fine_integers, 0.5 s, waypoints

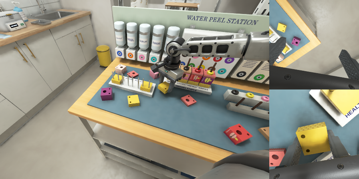R 454 -318 50, 0 0 -100, 96 27 0, 51. L 335 68 440, 0 0 -100, 0 100 0, 110. Base. Head -20 45. Camera 117 -28 445, 67 -24 -71, -34 -94 0
45424,-31842,5035,-18911,-25057,-36,5090,33516,6816,43998,38,-31403,4,11000,0,0,0,-3493,7838

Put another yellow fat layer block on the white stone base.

49089,-25833,14066,-24172,-20097,-3,4102,33490,6852,44026,34,-31407,4,11000,-1,1,1,-3493,7822
